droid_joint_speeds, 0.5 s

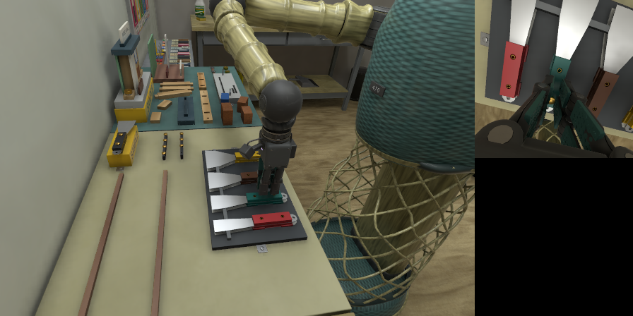R joints 97 14 76 111 91 77 -79, 565 155 65, 0 0 -100, -7 -100 0, 12. Torso joints 660. Base. Camera 778 635 523, -21 -78 -59, -97 23 4

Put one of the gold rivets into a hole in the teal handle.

[0.00, 0.00, -0.01, 0.02, -0.01, -0.01, 0.02, 0.93, 0.000, 0.000, 0.000, 0.000]
